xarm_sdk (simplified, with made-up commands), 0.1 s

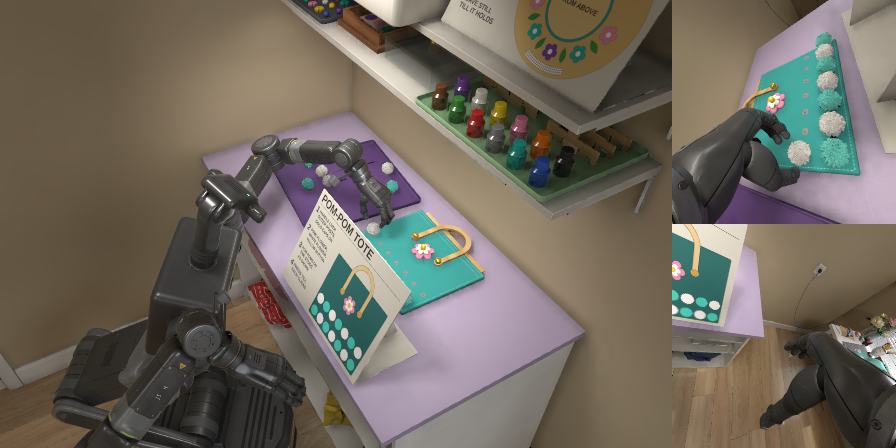R 320 -345 1044, 0 0 -100, 100 0 0, 96, tips 15 -12 123, 21 106 124, 4 106 125, -13 107 122, -28 104 102. L 521 346 869, 0 0 -100, -85 52 0, 44, tips 15 -17 124, 23 -76 126, 6 -76 125, -10 -41 64, -21 -39 58. Base. Camera 514 -955 2060, -6 73 -68, 100 6 -3
right.set_servo_cartesian([320.1, -345.4, 1043.6, -179.9, 0.0, 90.0])
right.set_gripper_position(850)
right.move_thumb(14.9, -12.0, 123.1)
right.move_index(21.1, 105.6, 124.2)
right.move_middle(3.9, 106.3, 125.3)
right.move_ring(-12.6, 106.7, 121.6)
right.move_little(-28.2, 104.4, 102.2)
left.set_servo_cartesian([520.6, 345.8, 868.5, -179.9, -0.1, -121.4])
left.set_gripper_position(387)
left.move_thumb(15.1, -17.4, 124.4)
left.move_index(23.4, -76.3, 125.5)
left.move_middle(5.8, -76.0, 125.0)
left.move_ring(-9.6, -40.7, 63.5)
left.move_little(-21.3, -38.7, 58.1)
base.move(0.0, 0.0, 0.0)

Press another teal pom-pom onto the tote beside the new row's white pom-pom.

right.set_servo_cartesian([320.1, -345.7, 1043.4, -179.9, 0.1, 90.0])
left.set_servo_cartesian([532.4, 390.6, 872.8, -180.0, -0.1, -113.4])
left.set_gripper_position(391)
left.move_thumb(15.2, -17.5, 124.4)
left.move_index(23.8, -76.1, 125.5)
left.move_middle(5.8, -76.1, 125.0)
left.move_ring(-9.6, -40.7, 64.9)
left.move_little(-21.4, -39.2, 59.4)
base.move(0.1, -0.1, 0.0)
